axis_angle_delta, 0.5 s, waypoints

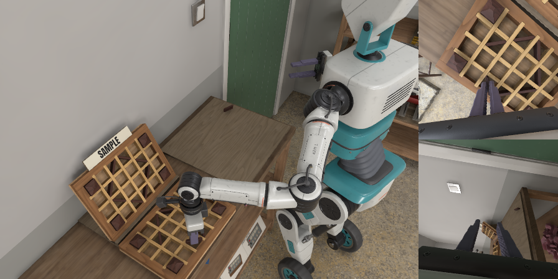R 420 -86 195, 42 91 0, 0 0 -100, 45. L 101 713 49, -1 -1 -100, 89 -46 0, 8. Base. Camera -425 1073 1070, 57 -46 -68, -63 -78 0

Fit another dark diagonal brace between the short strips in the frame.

left position: 0.0 0.0 -0.7; rotation: -0.48 0.22 -0.85 0.1; gripper: 0.0
base: 0.0 0.0 0.0
